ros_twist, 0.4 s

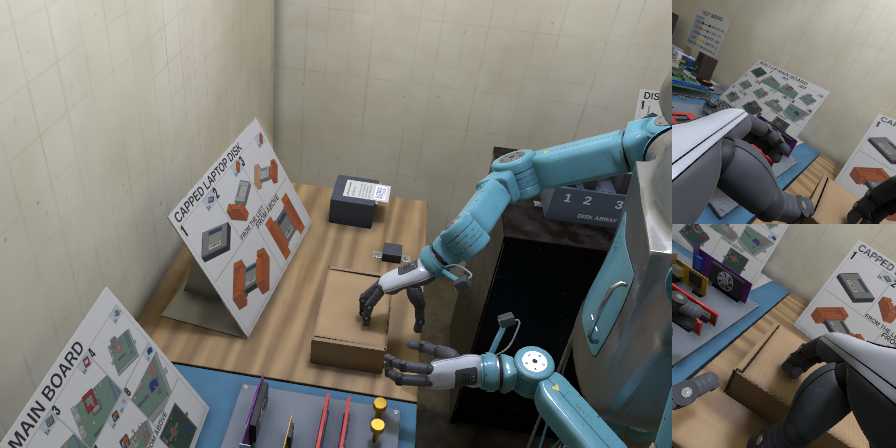R 486 66 81, -3 21 -98, 99 16 0, 84, tips 15 -3 124, 21 96 125, 4 96 125. L 449 160 107, 89 -36 -27, -41 -90 -17, 56, tips 15 -11 125, 21 -82 125, 4 -82 126. Base. Camera 389 929 939, 20 -78 -59, -95 -30 7

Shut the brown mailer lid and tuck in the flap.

right_twist: {linear: {x: -0.001, y: -0.017, z: 0.063}, angular: {x: -0.09, y: -0.01, z: 0.08}}
right_gripper: {position: 0.059}
right_thumb: {thumb_x: 0.000, thumb_y: 0.035, thumb_z: 0.000}
right_index: {index_x: 0.000, index_y: -0.036, index_z: 0.000}
right_middle: {middle_x: 0.002, middle_y: -0.028, middle_z: -0.002}
left_twist: {linear: {x: 0.009, y: 0.008, z: 0.004}, angular: {x: 0.14, y: 0.02, z: -0.17}}
left_gripper: {position: 0.056}
left_thumb: {thumb_x: 0.000, thumb_y: 0.000, thumb_z: 0.000}
left_index: {index_x: 0.000, index_y: 0.000, index_z: 0.000}
left_middle: {middle_x: 0.000, middle_y: 0.000, middle_z: 0.000}
cmd_vel: {linear: {x: 0.000, y: 0.000}, angular: {z: 0.000}}
